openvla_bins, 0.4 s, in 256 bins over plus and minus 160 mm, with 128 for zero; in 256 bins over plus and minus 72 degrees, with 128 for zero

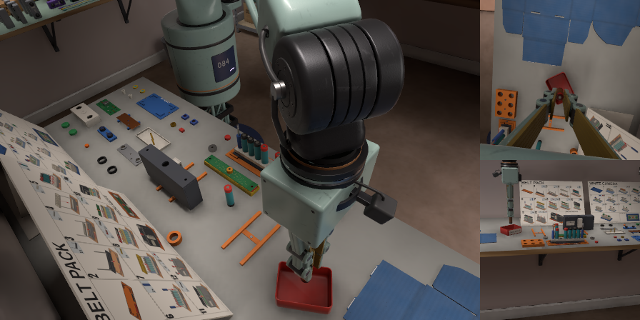R 111 166 508, 9 70 71, -69 56 -46, 17. Base. Camera 606, -9 -70 -71

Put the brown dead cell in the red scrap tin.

130 154 153 128 128 128 16 128 128 128
